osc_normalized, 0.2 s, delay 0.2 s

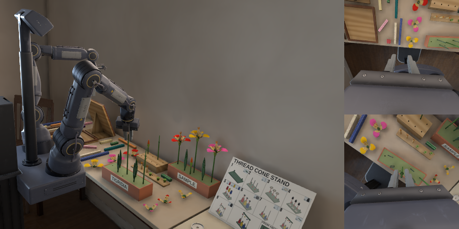R 395 -199 285, 24 21 -95, 64 -77 0, 17. L 403 187 436, -1 0 -100, 0 -100 0, 32. Base. Camera -552 -1445 925, 68 67 -30, 72 -69 8

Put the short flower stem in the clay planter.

[-0.014, -0.020, 0.146, 0.000, 0.000, 0.000, 0.70, -0.003, 0.000, 0.001, 0.000, 0.000, 0.000, 0.42, 0.000, 0.000, 0.000]
